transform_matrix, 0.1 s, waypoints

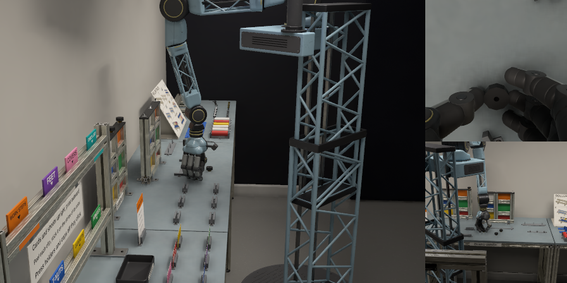R 431 222 806, 0 -1 -100, -32 95 -1, 27, tips 0 -26 176, 30 19 177, 0 24 178, -30 20 177. Base. Camera -1246 1717 1621, 70 -66 -28, -69 -73 1
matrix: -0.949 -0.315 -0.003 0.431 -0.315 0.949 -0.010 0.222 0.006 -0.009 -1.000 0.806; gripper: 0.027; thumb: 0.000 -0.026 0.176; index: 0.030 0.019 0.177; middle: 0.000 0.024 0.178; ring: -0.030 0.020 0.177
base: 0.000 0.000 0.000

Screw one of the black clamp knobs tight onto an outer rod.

matrix: -0.949 -0.315 -0.003 0.432 -0.315 0.949 -0.010 0.222 0.006 -0.009 -1.000 0.808; gripper: 0.012; thumb: 0.000 -0.017 0.173; index: 0.030 0.015 0.177; middle: 0.000 0.016 0.176; ring: -0.030 0.017 0.177
base: 0.001 0.000 0.000
